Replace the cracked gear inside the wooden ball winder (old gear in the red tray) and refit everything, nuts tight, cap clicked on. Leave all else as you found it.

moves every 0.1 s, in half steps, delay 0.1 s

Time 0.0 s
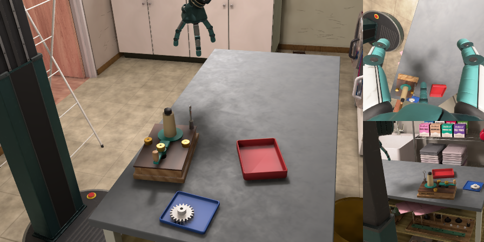C532 R504633602500600500591500458148t500416653i573542653m427542653e459555579

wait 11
R504502499501498499500
R513504496503494494500
R521506490504490490500
R529506487505486486500
R535508484508482483500
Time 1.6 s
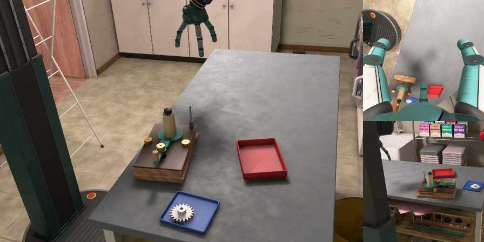C532 R507633601504600502592497462148t500416653i573542653m427542653e459557578

R541508481509478479500
R546508475509474476500
R548508471509470473500e501528476
R549506466508466472500e495540473
R549504464506462470500
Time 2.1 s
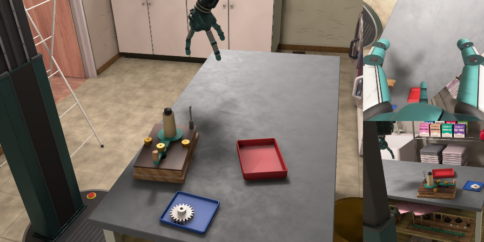C532 R518636596522597513596481481148t500416653i573542653m427542653e459563573

R544502459505460469500
R540500455504456467500
R532500450501452467500
R524496446497450469500
R513498440492448470500
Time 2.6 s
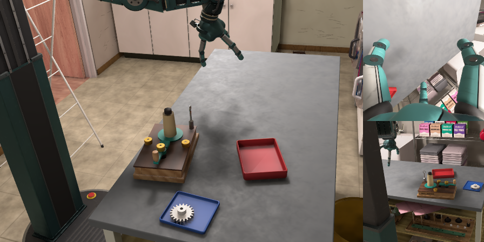C532 R530636585540587530588455516148t500416653i573542653m427542653e457575565

R504498435488446472500
R492498431485446475500
R480498428481446479500
R470502424477446483500
R460502420474446486500
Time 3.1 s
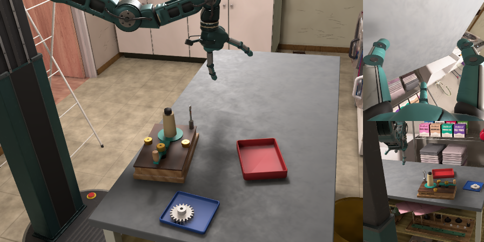C532 R530635568542581541556441558148t500416653i573542653m427542653e451589556

R450504419473448491500
R443504418472452495500
R438502418470456499500
R433502419470458502500
R429502421470462505500
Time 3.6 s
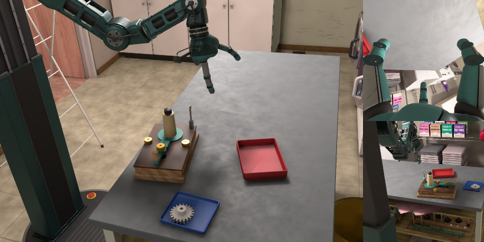C532 R517636546530588537518457589148t500416653i573542653m427542653e441601549

R426500424470464508500
R426496429471468510500
R428496434472472512500
R431494439475476512500
R435494446479480513500
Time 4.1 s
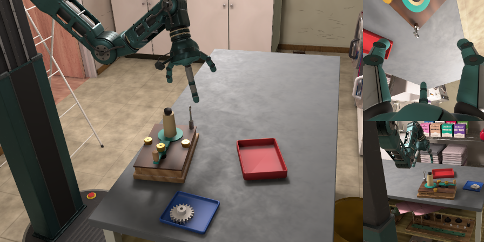C532 R497635525515597519490482598148t500416653i573542653m427542653e431610545

R441494455480484515500
R447492463483486512500
R457494470486490509500
R466494475489492509500
R474496484493494507500
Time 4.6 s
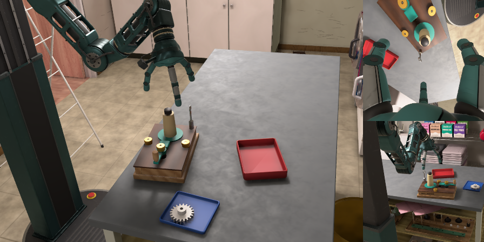C532 R482634513504600504477497597148t500416653i573542653m427542653e425614544

R486496492496496504500
R494500497
hold
hold
hold
B500500502
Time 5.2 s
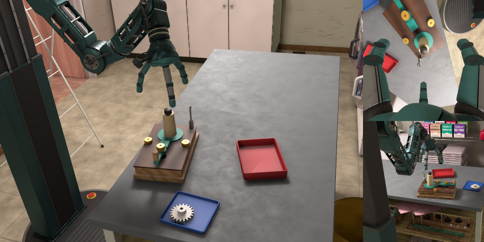C532 R478633511500600500474500597148t500416653i573542653m427542653e423615543

B500500508
B500500518
B500500529
B500500538
B500500547
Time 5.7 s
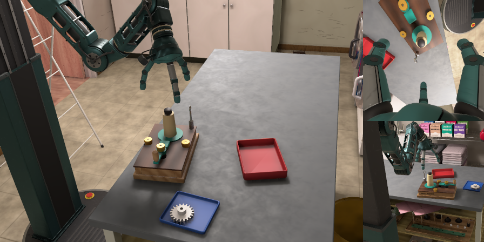C532 R481633518500600500468500595148t500416653i573542653m427542653e424615546

R501500501 B500500555
R500500503 B500500563
R500500503 B500500569
B500500574
B500500578
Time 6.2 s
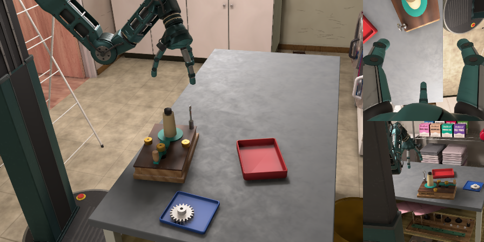C532 R489633547500600500448500586148t500416653i573542653m427542653e427615561

B500500581
B500500583
B500500583
B500500582
B500500580
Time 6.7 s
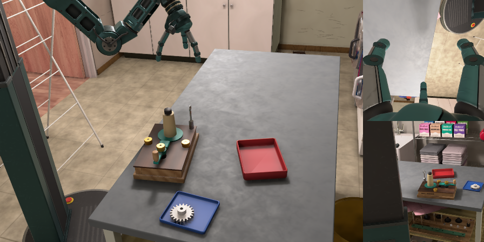C532 R489633586500600500425500566148t500416653i573542653m427542653e426615581

B500500577
B500500572
B500500565
B500500558
B500500551
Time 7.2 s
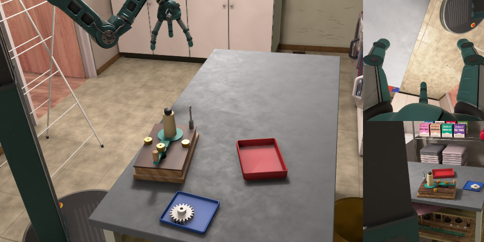C532 R479633620500600500410500544148t500416653i573542653m427542653e419615599

B500500543
R501500499 B500500534
B500500524
B500500513
R503498497 B503500504
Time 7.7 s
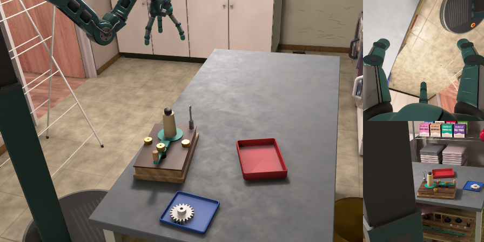C532 R471633635500600500405500532148t500416653i573542653m427542653e414615607

B513500500
R501500499 B528500499
B542500499
B552500499
B555500500
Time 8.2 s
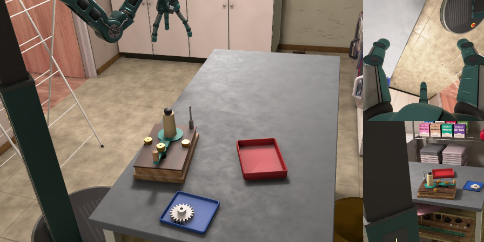C532 R482632641500600500405500532148t500416653i573542653m427542653e423615613

B551500500
B540500500
B525500499
hold
B501500495
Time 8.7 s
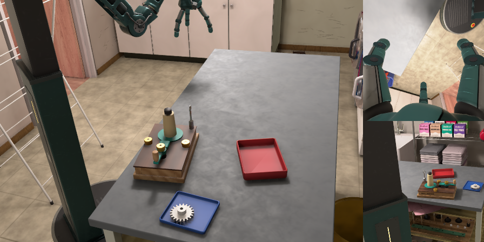C532 R502634653499600500405500532148t500416653i573542653m427542653e443615625

B499500488
B499500478
B499500470
B500500462
R501500499 B501500455
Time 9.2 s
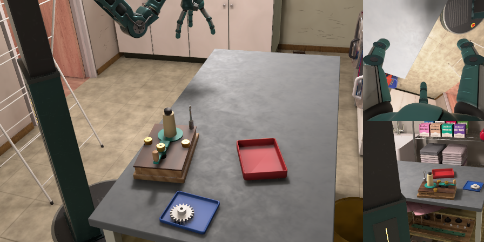C532 R505633644500600500408500539148t500416653i573542653m427542653e445615622

R500500497 B501500448
B500500443
B500500437
R501500499500502500500 B500500431
B500500426
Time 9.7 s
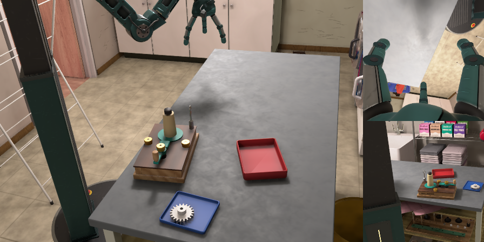C532 R515633619500600500418500557148t500416653i573542653m427542653e451615610

B500500423
B500500420
B500500417
B500500415
B500500414
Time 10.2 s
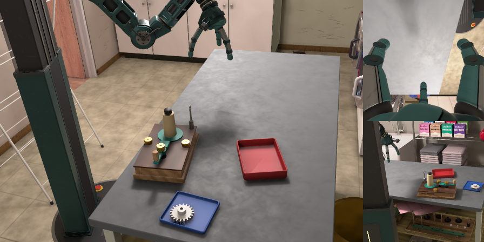C532 R520633580500600500438500579148t500416653i573542653m427542653e456615591

B500500415
B500500416
B500500417
B500500419
B500500422
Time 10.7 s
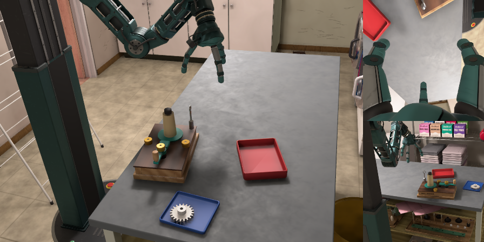C532 R512633540500600500465500594148t500416653i573542653m427542653e455615569

B500500426
B500500431
B500500436
B500500442
B500500448
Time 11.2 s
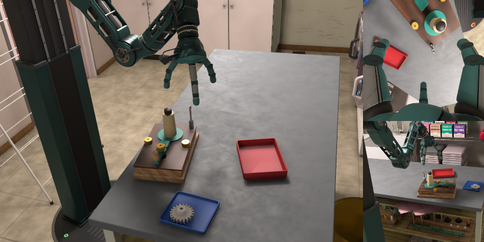C532 R497633509500600500491500600148t500416653i573542653m427542653e449615552

R500500503 B500500455
B500500463
B500500471
B500500479
B500500487
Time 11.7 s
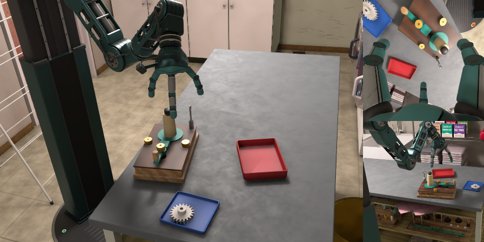C532 R485633495500600500505500600148t500416653i573542653m427542653e443615543

R501500501500498500500 B500500494
hold
hold
R500498500
R500490500e500490500
R500474500e500474500
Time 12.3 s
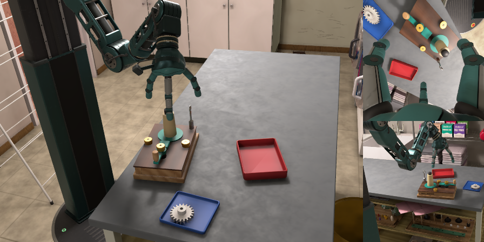C532 R483633493500600500506500600148t500416653i573542653m427542653e442615542

R500458500e501460499
R500450500e503454497
R500448500e503454497
R500454500e501456499
R500464500e499460501
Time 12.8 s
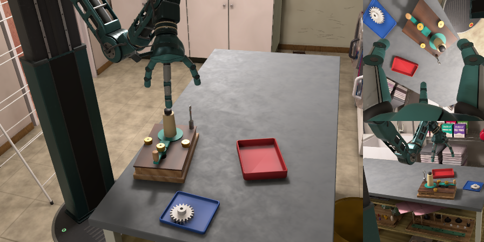C532 R483622494500600500506500600148t500416653i573542653m427542653e442606541

R500480500e494470503
hold
hold
R500500500
R499498499
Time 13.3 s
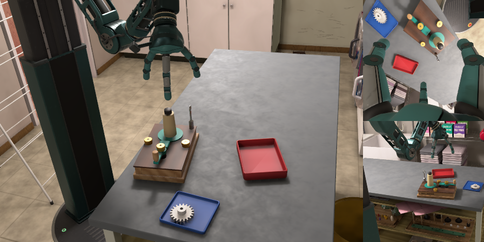C532 R483618494500600500506500600148t500416653i573542653m427542653e442600542

hold
R496510510t500506500i495497500m505497500
R493528527t500512500i490494500m510494500
R487550548t500511500i490494500m510494500
R483568564500498500500t500509500i491495500m509495500
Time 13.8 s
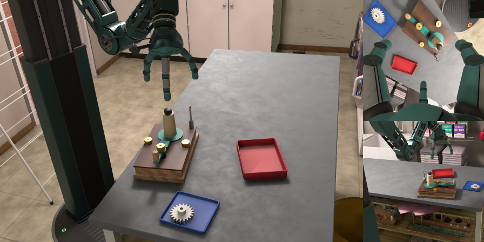C532 R483620496500600500506500600139t500422653i567539653m433539653e440601544

R482576565t500506500i491495500m509495500
R484576554t500505500i491495500m509495500
R488566536t500505500i491495500m509495500
R493556519t500507500i491495500m509495500
R499536507t500508500i490495500m510495500
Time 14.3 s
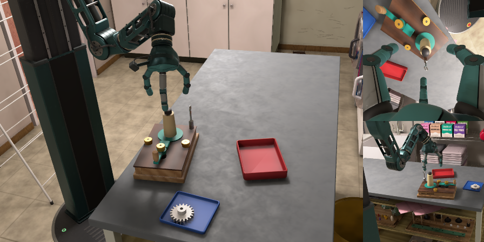C532 R478639510500600500505500600109t500434653i553531653m447531653e427610556

Rt500508500i490494500m510494500
Rt500508500i490494500m510494500
Rt500508500i490494500m510494500
Rt500508500i489494500m511494500
R500500500t500509500i489494500m511494500
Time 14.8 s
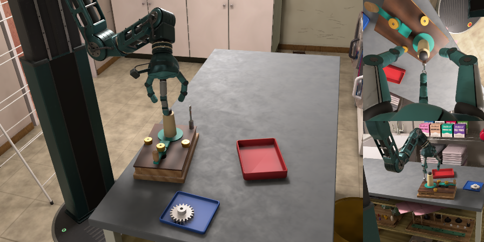C532 R478643511500600500505500600079t500446653i539522653m461522653e425611558

Rt500512500i489494500m511494500
Rt500512500i489493500m511493500
Rt500513500i495497500m505497500
Rt500513499i494497499m506497499
Rt500513499
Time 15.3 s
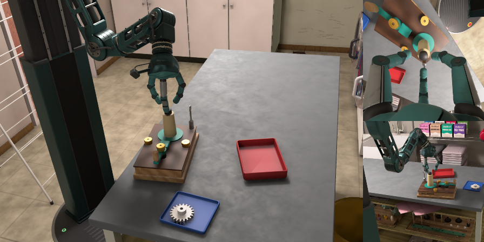C532 R478643511500600500505500600044t500463653i524514653m476514653e425611558

Rt500506498i490494496m510494496
Rt500499500i499500500m501500500
R500502500t500501500i500500501m500500501
R499512499t500513496i487493494m513493494
R499522499499498501500t500501501i501501501m499501501
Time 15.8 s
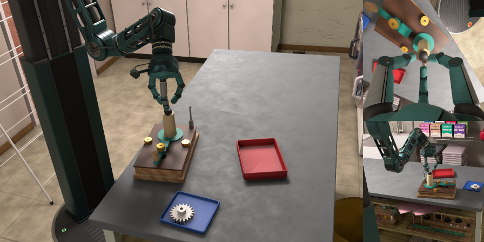C532 R478643511500600500505500600031t500473652i519511652m481511652e425611558

R499524499t500501500i498499499m502499499
R500522500500500500500t500496502i508505503m492505503
R500518500t500499501
R500512500
R500506500i502501501m498501501
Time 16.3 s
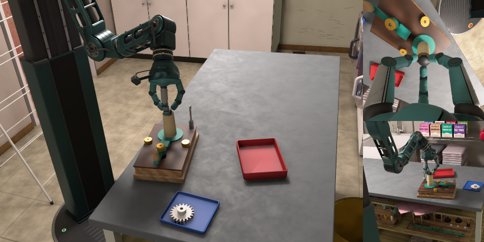C532 R478649511500600500504500600027t500477652i518511652m482511652e424611559

hold
hold
Rt500501500
Rt500506500i495497500m505497500
Rt500512500i490494500m510494500
Rt500505500i496498500m504498500
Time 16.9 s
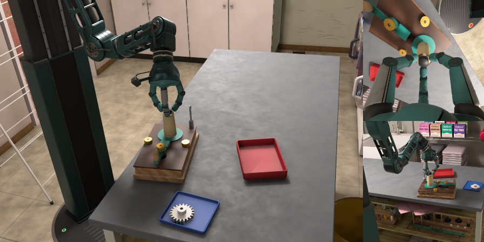C532 R478650511500600500504500600025t500480653i518511653m482511653e424611559

Rt500510495i487492493m514492493
Rt500523485i471483478m529483477
Rt500533475i460477461m540477461
Rt500533476m540477461
Rm538478464
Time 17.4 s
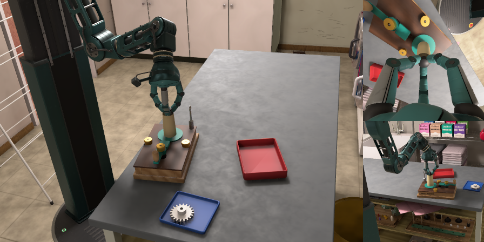C532 R478650511500600500504500600015t500485651i514508651m486508651e424611559

Rt500530479m538478465
hold
R499498501
hold
R499498501
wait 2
R499496499513500498500
R499496496521500498500
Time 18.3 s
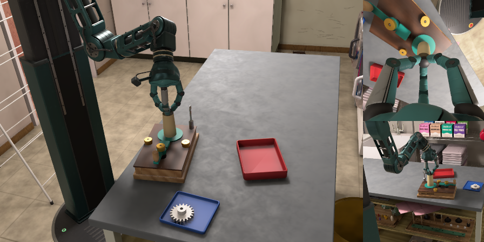C532 R478650511500600500504500600015t500485651i514508651m486508651e424611559

R499498499506500500500
R499500504484500502500
R500498508470500502500
R499498507472500501500
R499498501494500500500
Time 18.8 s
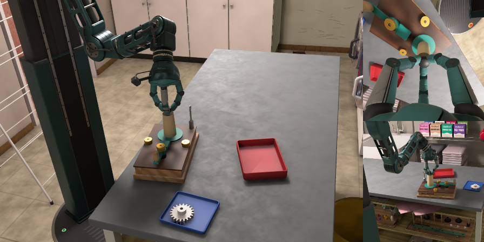C532 R478649511499600497504503600015t500485651i514508651m486508651e423612559

R500498497516500498500
R500500494517500500500
hold
hold
hold
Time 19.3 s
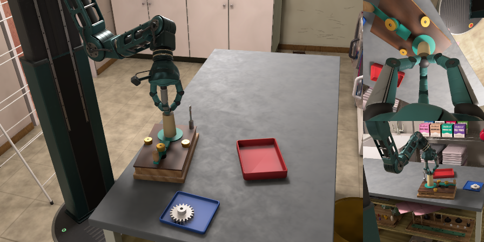C532 R478649511500600500504500600015t500485651i515508651m486508651e424611559

R500494503
R500492500
hold
hold
hold
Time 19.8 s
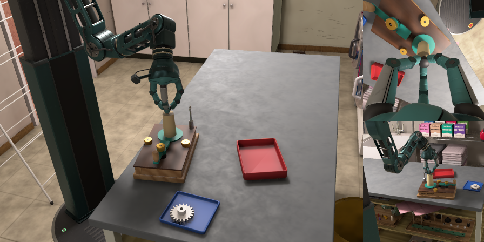C532 R478648511500600500504500600015t500485651i515508651m486508651e424611558

hold
R500492500t500528481i462478466m536480469
R501484504t500523486i468481474m531484477
R510484521500496500500t500518490i473485481m525487484
R519492543500494500500t500515492i477487484m521490487
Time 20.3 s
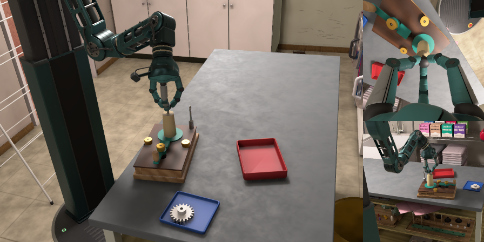C532 R478646512500600500504500600015t500485651i515508652m486508651e424611558

R528512566500492500500t500513494i480488487m519491490
R534532580500490500500t500511495i481489489m517492491
R534550583501490501500t500510495i483490490m515493492
R533560576501490501500t500510495i484491490m515494492
R528570566501488499500t500509496i485491491m514494493
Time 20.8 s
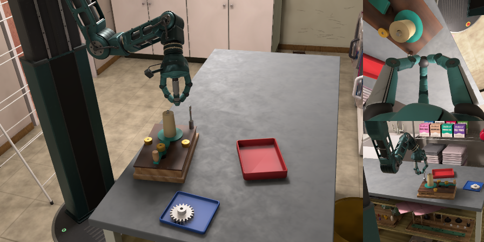C532 R486653530499600500496500600017t500484651i515509652m485508652e424612564

R522580555501488499500m513494493
R515586539501490499500i486492492m513494493
R510586527500492500500m513495494
R507578515500492500500t500508496m513495494
R504566507501492499500m513495494
